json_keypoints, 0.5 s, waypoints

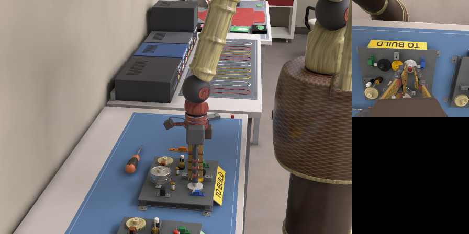R 367 396 70, 0 0 -100, -28 96 0, 18. Base. Camera -23 1661 847, 31 -86 -41, -94 -34 0
{"arm": {"points": [367.5, 395.8, 190.3, 372.6, 377.6, 70.3, 362.1, 413.8, 70.3]}, "base": [0.0, 0.0, 0.000]}

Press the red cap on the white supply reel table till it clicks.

{"arm": {"points": [366.7, 395.2, 202.0, 372.0, 377.2, 82.0, 361.5, 413.4, 82.0]}, "base": [-0.1, 0.1, 0.000]}
